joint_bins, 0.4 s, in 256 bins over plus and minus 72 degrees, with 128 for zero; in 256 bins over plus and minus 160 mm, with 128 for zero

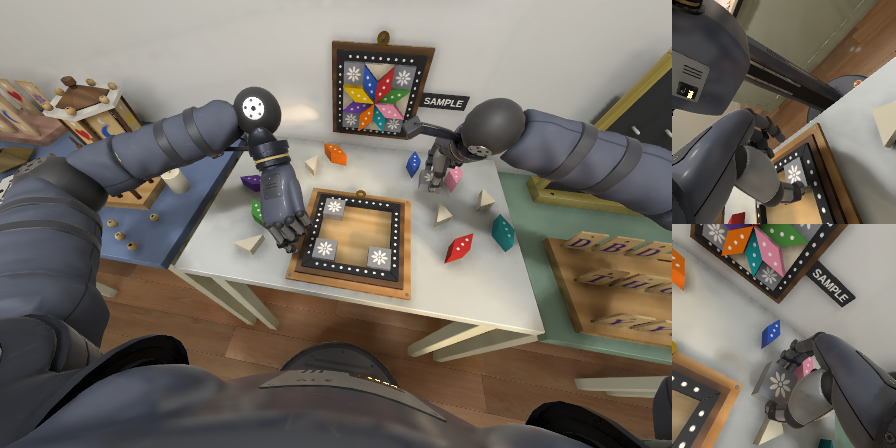R joints 86 45 -84 115 53 -84 76, 546 -153 104, 0 0 -100, 100 -8 0, 44, tips 15 15 124, 24 74 125, 6 74 125, -10 42 56, -22 42 51. L joints 73 46 -71 112 123 -96 -110, 360 126 91, 4 -32 -95, 99 12 0, 39, tips 15 -10 124, 15 -84 125, 6 -44 74, -10 -40 65, -22 -39 58. Torso joints 591. Base. Camera 121 11 491, 56 8 -83, 14 -99 0

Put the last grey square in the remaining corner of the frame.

127 109 125 137 124 116 148 78 128 128 128 128 128 128 128 128 128 128 128 128 128 128 128 130 139 128 131 128 125 137 104 128 128 128 128 128 128 128 128 128 128 128 128 128 128 128 127 128 128 128
